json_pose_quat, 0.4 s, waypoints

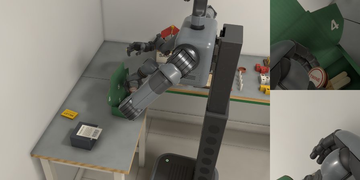R 435 -236 250, 14 99 -8, 98 -13 12, 34, tips 17 21 124, 26 72 125, 6 72 124, -15 73 121. L 374 -37 123, 0 1 -100, -100 7 0, 43, tips 17 -17 123, 26 -75 125, 6 -77 125, -15 -69 121. Base. Camera -43 1265 1152, 24 -76 -61, -96 -29 -1
{"right": {"position": [0.435, -0.236, 0.250], "rotation": [0.415, -0.524, -0.514, -0.538], "gripper": 0.034, "thumb": [0.017, 0.021, 0.124], "index": [0.026, 0.072, 0.125], "middle": [0.006, 0.072, 0.124], "ring": [-0.015, 0.073, 0.121]}, "left": {"position": [0.374, -0.037, 0.123], "rotation": [0.002, -0.680, 0.733, 0.003], "gripper": 0.043, "thumb": [0.017, -0.017, 0.123], "index": [0.026, -0.075, 0.125], "middle": [0.006, -0.077, 0.125], "ring": [-0.015, -0.069, 0.121]}, "base": [0.000, 0.000, 0.000]}

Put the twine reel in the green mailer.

{"left": {"position": [0.376, -0.078, 0.063], "rotation": [0.000, -0.674, 0.739, -0.002], "gripper": 0.028, "thumb": [0.018, -0.029, 0.121], "index": [0.025, -0.067, 0.123], "middle": [0.006, -0.071, 0.123]}}
